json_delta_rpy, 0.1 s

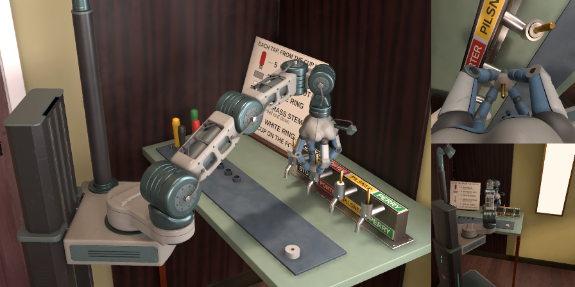R 564 197 132, 0 0 -100, -97 -25 0, 35, tips 0 -26 157, 26 0 157, 0 28 157, -28 0 157. Base. Camera 382 -1356 1011, -6 88 -46, 100 6 -2

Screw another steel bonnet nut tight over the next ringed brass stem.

{"arm": {"position": {"x": -0.2, "y": -0.3, "z": -0.1}, "grip": 0.25, "thumb": {"thumb_x": 0.0, "thumb_y": -1.2, "thumb_z": 0.3}, "index": {"index_x": 1.2, "index_y": 0.0, "index_z": 0.1}, "middle": {"middle_x": 0.0, "middle_y": 1.2, "middle_z": 0.2}, "ring": {"ring_x": -1.2, "ring_y": 0.0, "ring_z": 0.1}}}
